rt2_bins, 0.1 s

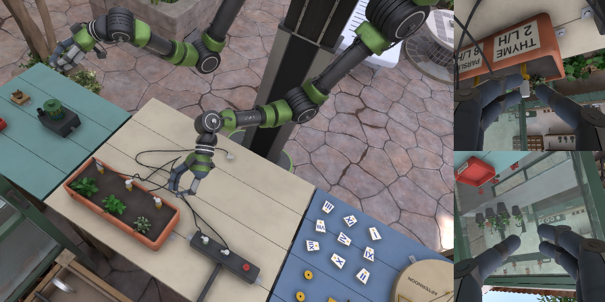R 610 -578 342, 83 -33 -45, 43 89 15, 20, tips 0 -19 145, 12 18 146, -12 18 146. L 675 -84 144, 69 -22 -69, 43 89 15, 14, tips 0 15 144, 12 -16 146, -12 -16 146. Base. Camera 1002 154 1006, -53 -18 -83, -51 85 14

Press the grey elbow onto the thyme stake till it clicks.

0 128 128 128 128 128 128 215 128 128 128 128 128 128 128 128 128 134 127 132 119 131 137 216 128 128 128 128 128 128 128 128 128 128 128 128
